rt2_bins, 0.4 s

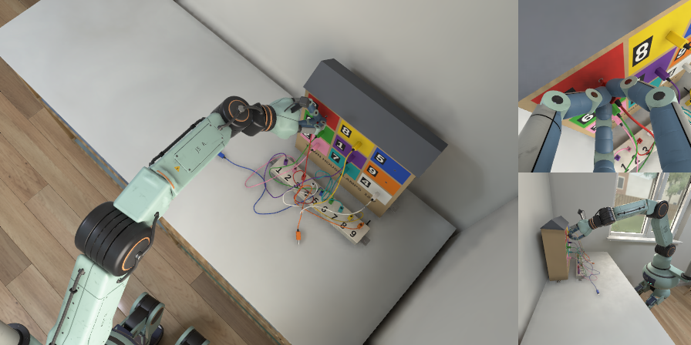R 729 -117 293, 70 -51 -50, -71 -42 -57, 0, tips 0 -1 142, 11 4 145, -10 5 145. Base. Camera 191 -310 1284, 32 21 -92, 58 -81 1

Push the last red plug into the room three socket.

0 138 126 126 128 128 128 238 128 128 128 128 128 128 127 127 128 128 128 128
